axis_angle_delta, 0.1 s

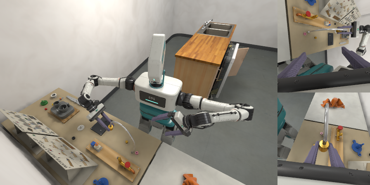R 427 -185 221, 2 68 -73, 100 -3 0, 34. L 332 143 315, 8 -78 -63, 8 -62 78, 128. Base. Camera 825 302 1033, -65 -39 -65, -48 88 -5

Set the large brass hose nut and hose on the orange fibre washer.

right position: 2.2 -2.2 -2.3; rotation: 0.99 0.01 0.12 4.1; gripper: 2.4
left position: 0.0 0.0 0.0
base: 0.0 0.0 0.0
